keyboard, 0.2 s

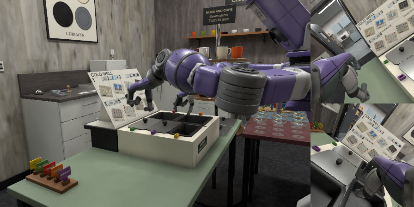R 128 254 1077, -15 99 6, -89 -16 43, 32, tips 15 14 124, 16 79 125, 6 44 74, -10 40 66. L -67 182 812, -15 98 8, 86 17 -48, 29, tips 16 -16 107, 16 -78 107, 6 -43 74, -10 -40 66. Base. Camera 426, 0 19 98, 100 2 0

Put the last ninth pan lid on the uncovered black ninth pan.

R> d39 f4 w30 q1
